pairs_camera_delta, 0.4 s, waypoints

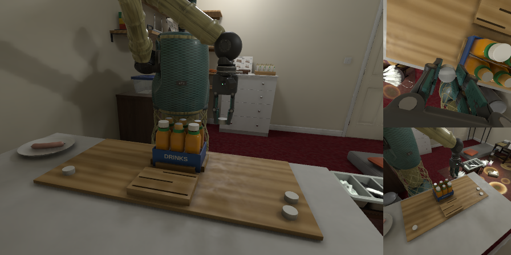R 110 -35 692, -2 95 31, -97 -9 22, 31. Camera 373, 3 -95 -32

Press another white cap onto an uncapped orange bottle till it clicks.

position x=-75 y=-40 z=-7 rotation rx=+0.3 ry=+0.0 rz=+0.3 grip=-31
